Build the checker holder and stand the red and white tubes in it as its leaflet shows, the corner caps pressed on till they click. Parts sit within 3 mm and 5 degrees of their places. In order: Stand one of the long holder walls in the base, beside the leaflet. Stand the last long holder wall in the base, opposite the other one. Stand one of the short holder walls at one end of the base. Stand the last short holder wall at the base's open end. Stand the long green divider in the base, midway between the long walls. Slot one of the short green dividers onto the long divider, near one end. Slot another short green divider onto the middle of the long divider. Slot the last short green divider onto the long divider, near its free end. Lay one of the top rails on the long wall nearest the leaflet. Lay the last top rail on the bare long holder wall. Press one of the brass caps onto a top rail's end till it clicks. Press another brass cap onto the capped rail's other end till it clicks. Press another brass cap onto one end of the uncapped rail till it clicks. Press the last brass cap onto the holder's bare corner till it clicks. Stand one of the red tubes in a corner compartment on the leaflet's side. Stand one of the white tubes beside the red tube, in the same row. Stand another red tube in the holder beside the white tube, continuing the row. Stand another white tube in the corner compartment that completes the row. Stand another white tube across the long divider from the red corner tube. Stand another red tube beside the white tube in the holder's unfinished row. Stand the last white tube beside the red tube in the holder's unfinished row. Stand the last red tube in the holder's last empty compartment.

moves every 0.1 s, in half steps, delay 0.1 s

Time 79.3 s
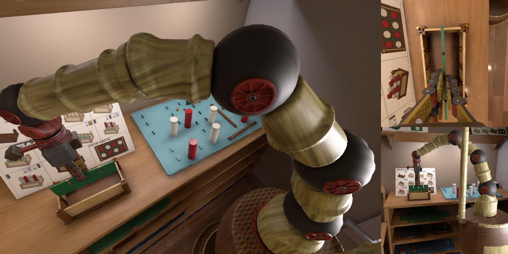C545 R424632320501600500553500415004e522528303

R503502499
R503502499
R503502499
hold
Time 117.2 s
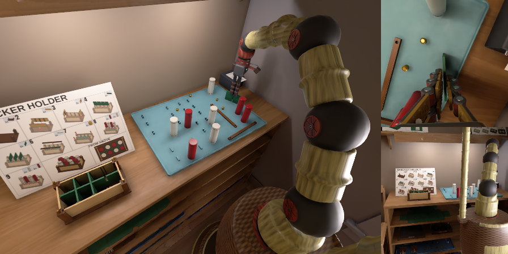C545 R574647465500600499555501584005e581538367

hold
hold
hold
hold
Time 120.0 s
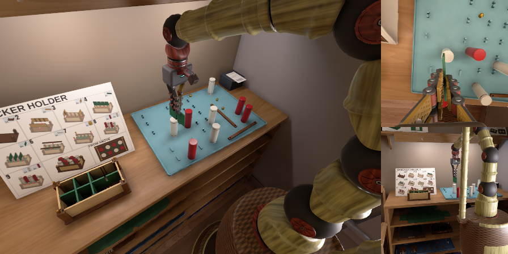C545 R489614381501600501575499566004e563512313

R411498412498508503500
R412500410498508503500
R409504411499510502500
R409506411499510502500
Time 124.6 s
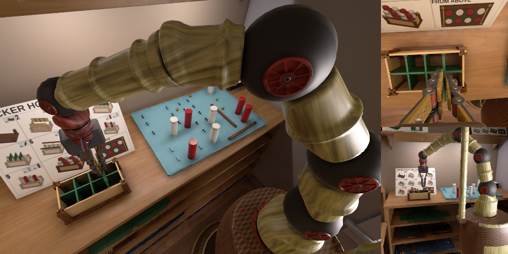C545 R435632328500600500585500553004e531523305

R504508500
R503508499
R503508499
R503508499
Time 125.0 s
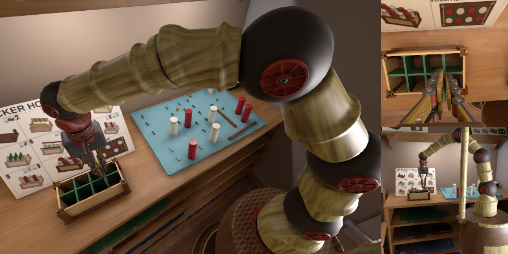C545 R435635328500600500585501553004e531524305

R504508500
R504508500
R503508499
R503508499
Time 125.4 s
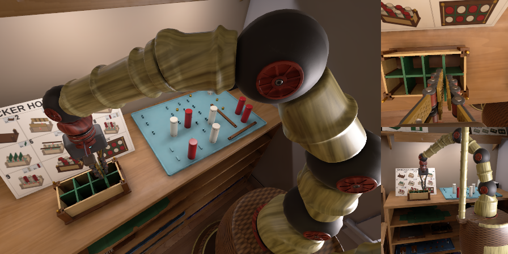C545 R435637328499600500585501553004e530524305

R503508499
R504508500
R504508500
R504508500
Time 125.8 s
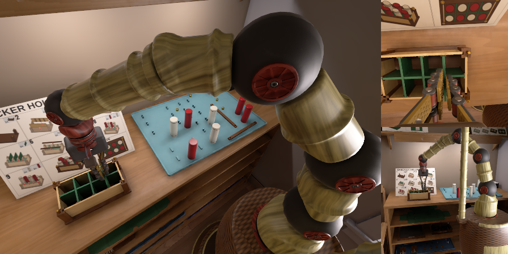C545 R435640328500600500585501553004e529525305

R504508500
R504510500501500498510
R504508500500500500507
hold
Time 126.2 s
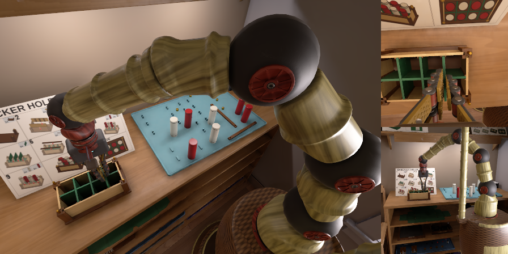C545 R435642328500600500585500553004e528526306

R504496500
hold
hold
hold
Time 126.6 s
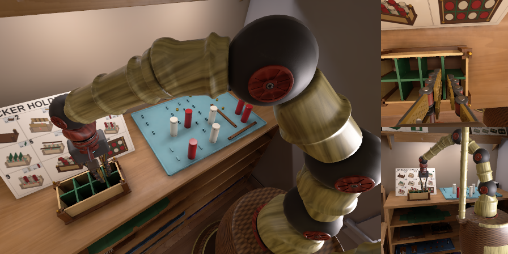C545 R436642328500600499585501553013e528526306

hold
hold
R507484504500500500513
R518470513
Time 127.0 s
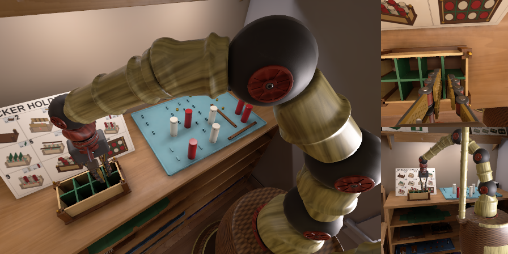C545 R436642328500600500585500553013e529525306

R543462533
R567466552
R587472568
R597476579
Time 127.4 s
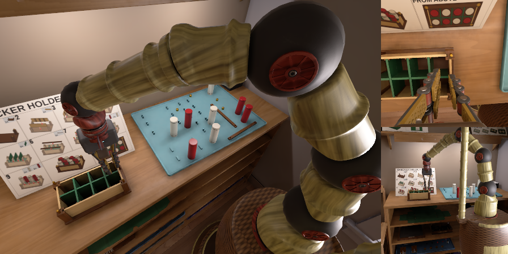C545 R446636337499600499585501553023e540520308

R601480584
R601482584
R602484582
R605484581
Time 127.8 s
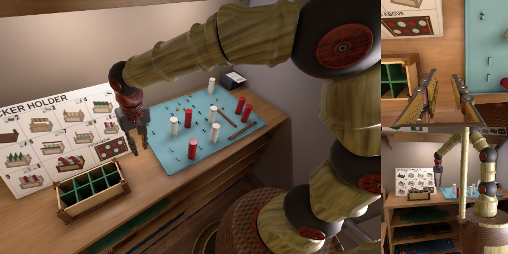C545 R468632355499600499585502553026e553515311

R605486581
R604486583
R604488583502498497500
R605488581
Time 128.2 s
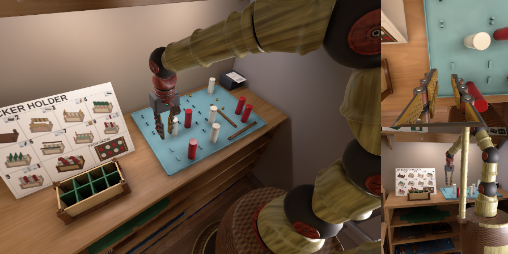C545 R490629374499600499585502553026e563513313

R605490581
R605490581
R605490581
R606490584
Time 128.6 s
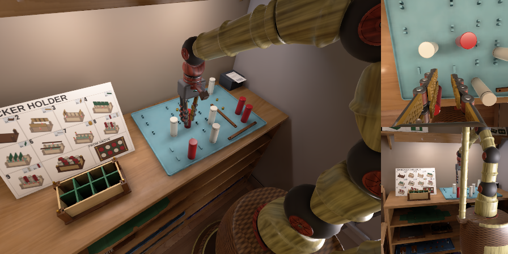C545 R512628391499600499584502554026e570512316

R606492584
R605496581
R605500581
R604506580502498497500
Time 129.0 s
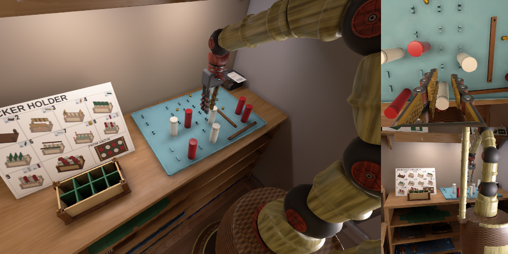C545 R532627407499600498584502554026e573513321

R593520574
R580534564
R563558551
R547578538
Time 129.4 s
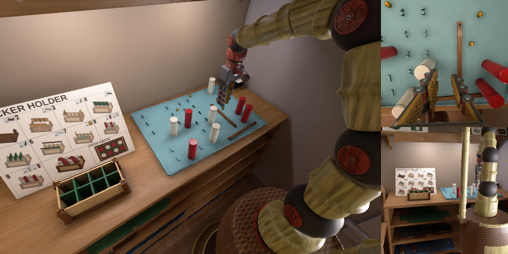C545 R553633425499600498584502555026e576518336

R528582524
R514570511
R505550503
R501530498
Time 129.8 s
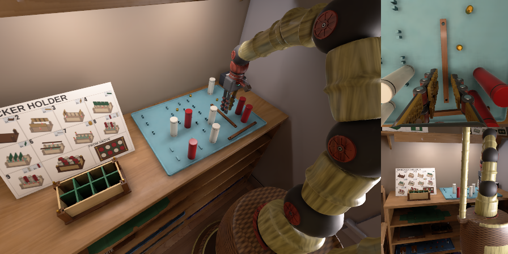C545 R559648430500600498584501555026e576522343

R499512497
hold
hold
hold
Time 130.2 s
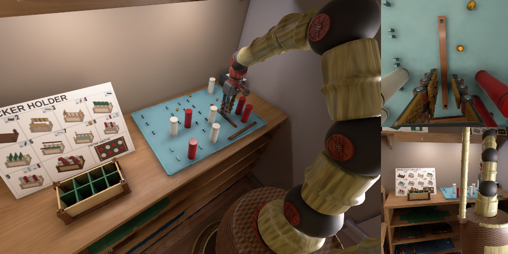C545 R559653430500600499584500555026e576524344

hold
R498498499
R497498498
hold
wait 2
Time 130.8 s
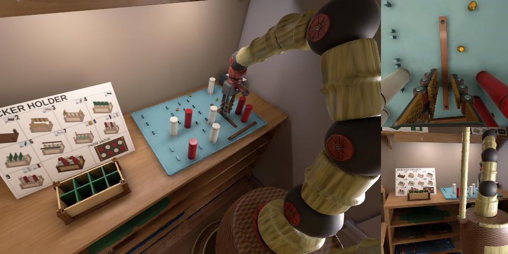C545 R558653430500600499584500555026e576524344

R502512497
R504526498
R501528498
R501518498502500501474
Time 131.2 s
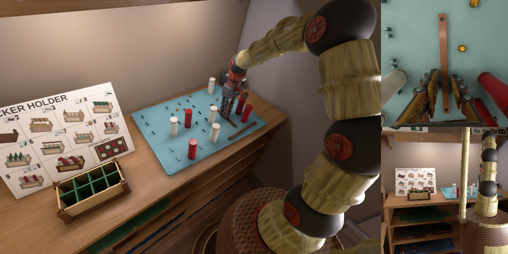C545 R558658430500600499584500555026e576526347

R502508497
hold
hold
R498496499
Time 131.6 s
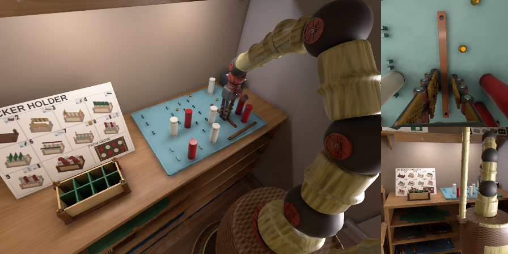C545 R559659429500600500584500555021e576526347

hold
hold
hold
hold
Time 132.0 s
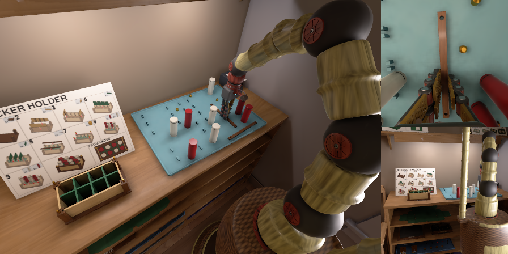C545 R558659429500600500584500555013e576526347

hold
R501494498
R501480498
R499458497
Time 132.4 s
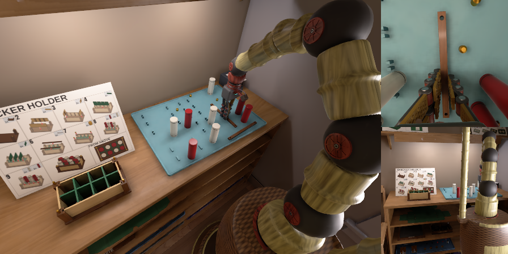C545 R558658429500600500584500555013e576525346

R496428495500498500500
R492406490500496500500
R480400483498492499500
R467408473498486499500
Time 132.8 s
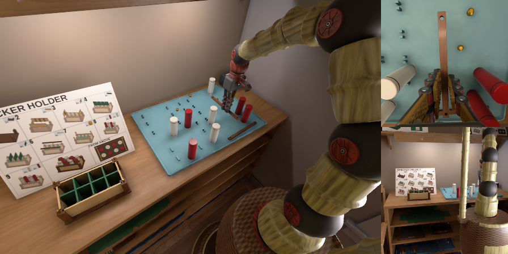C545 R557642428500600500583500556013e577521340

R449426465500478500500
R433446453499474502500
R415464440497470501500
R402476430498466499500
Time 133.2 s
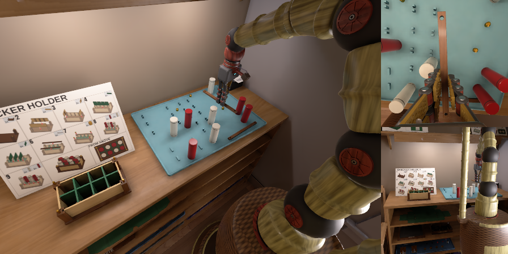C545 R542627418500600500570500572013e574514327

R395486426500462500500
R392492424499460502500
R392498424498462503500
R392500427498462503500
